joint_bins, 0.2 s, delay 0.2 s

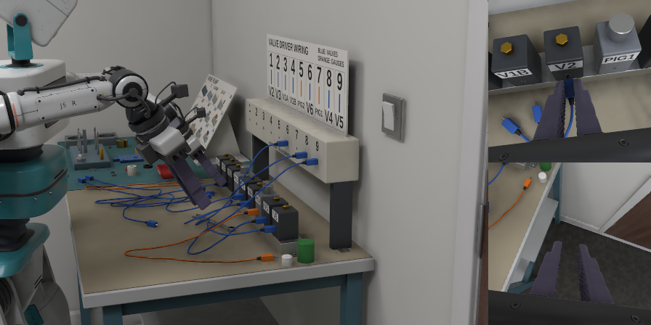R joints 133 77 -123 103 104 -67 -5, 511 -372 221, 44 25 -86, 49 -87 0, 23. L joints 80 68 -95 124 41 -73 84, 507 332 64, 58 18 -80, 30 -95 0, 13. Torso joints 377. Base. Camera 634 -1699 626, -3 97 -24, 100 2 -2

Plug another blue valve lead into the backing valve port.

128 127 128 127 128 128 128 46 128 126 129 123 130 130 125 0 128 128 128 128
